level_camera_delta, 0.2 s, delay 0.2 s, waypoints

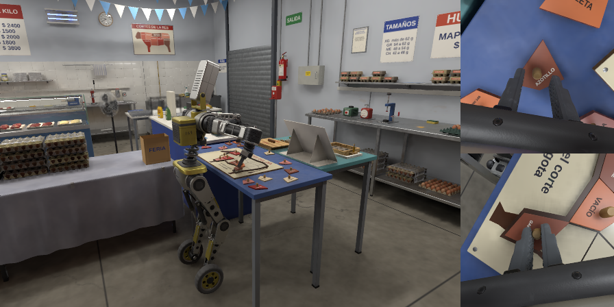R 46 576 1742, -44 89 14, 31 1 95, 12. L 74 577 2430, 12 99 -7, -52 0 -85, 34. Base. Camera 629, -1 27 96, 100 2 0

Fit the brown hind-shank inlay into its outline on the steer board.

R501501501500501499488 L501500500500500500500 B500500500
